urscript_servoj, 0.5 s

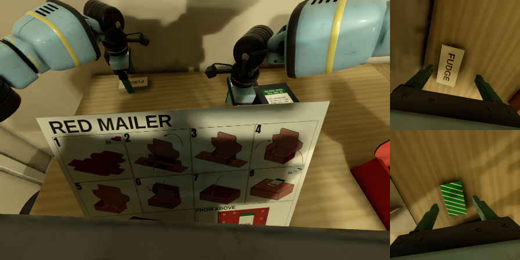R joints 139 20 -123 88 -68 63 -37, 557 -101 842, 0 5 -100, 100 9 1, 80. L joints 117 27 -86 56 -99 85 -49, 691 260 849, 11 3 -99, -97 -20 -12, 100. Torso joints 351. Base. Head 2 56. Camera 205 3 1240, 56 2 -83, 4 -100 0
servoj([2.4334, 0.3405, -2.1472, 1.5333, -1.1946, 1.0960, -0.6503]) # right
rq_move(69) # right
servoj([2.0375, 0.4700, -1.5052, 0.9784, -1.7283, 1.4757, -0.8522]) # left
rq_move(24) # left
set_torso([0.351])
set_base([0.000, 0.000, 0.0000])
set_head([0.0391, 0.9713])

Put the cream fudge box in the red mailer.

servoj([2.3821, 0.3329, -2.1636, 1.5187, -1.2319, 1.0565, -0.6507]) # right
servoj([1.9905, 0.4166, -1.5103, 0.8515, -1.7206, 1.4454, -0.9248]) # left
set_base([0.000, 0.000, 0.0001])
